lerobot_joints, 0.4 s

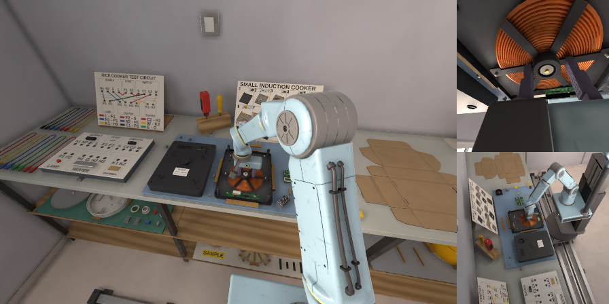R joints -23 33 5 102 -18 53 16, 515 224 42, 0 0 -100, 0 -100 0, 47. Torso joints 403. Base. Camera 23 198 597, 74 12 -67, 16 -99 0
{"j1.pos": -22.8, "j2.pos": 32.6, "j3.pos": 4.9, "j4.pos": 102.4, "j5.pos": -17.9, "j6.pos": 52.8, "j7.pos": 15.9, "grip.pos": 65, "t1.pos": 402.8, "forward.pos": 0.0, "left.pos": 0.0, "turn_left.pos": 0.0}

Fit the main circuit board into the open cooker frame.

{"j1.pos": -20.7, "j2.pos": 29.8, "j3.pos": 5.0, "j4.pos": 101.8, "j5.pos": -18.7, "j6.pos": 56.8, "j7.pos": 12.4, "grip.pos": 65, "t1.pos": 402.8, "forward.pos": 0.0, "left.pos": 0.0, "turn_left.pos": 0.0}
